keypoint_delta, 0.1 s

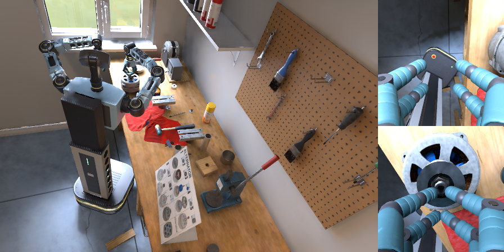R -248 1119 1512, -1 100 3, 100 1 -8, 8, tips 17 -12 129, 19 13 128, -19 6 128, -19 -7 128. L -456 1080 1467, -1 100 2, 96 0 29, 36, tips 19 26 131, 19 -26 131, -19 -26 131, -19 25 131. Base. Camera 1281, 14 72 68, 98 -19 0

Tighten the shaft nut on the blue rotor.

R493516506510500499490500486t502503500i500493499m500500501r500499500 L500501503495500498504499501i500500500m500500500r500499499 B500500500
